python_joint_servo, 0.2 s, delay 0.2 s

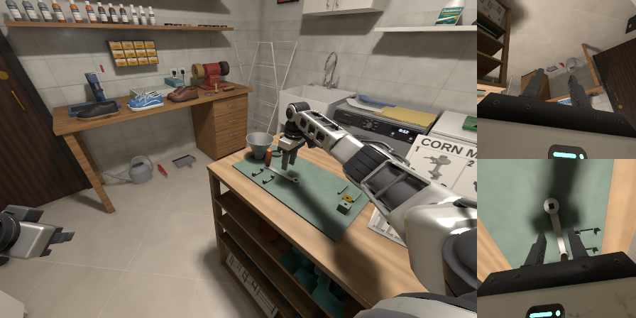R joints 60 48 -38 49 56 -97 -23, 519 -501 935, 0 0 -100, -23 97 0, 40. L joints 26 3 -7 117 8 -106 -26, 510 178 1007, 60 -10 -79, 51 81 28, 46. Torso joints 459. Base. Head -30 34. Camera 117 -44 1350, 72 -41 -56, -50 -87 0
right.servo_j([1.047, 0.831, -0.666, 0.851, 0.981, -1.689, -0.407])
right.gripper.move(0.040)
left.servo_j([0.461, 0.054, -0.117, 2.050, 0.137, -1.842, -0.453])
left.gripper.move(0.046)
torso.move(0.459)
base.move(0.000, 0.000, 0.000)
head.move(-0.525, 0.595)

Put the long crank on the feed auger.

right.servo_j([1.003, 0.806, -0.666, 0.802, 0.973, -1.616, -0.426])
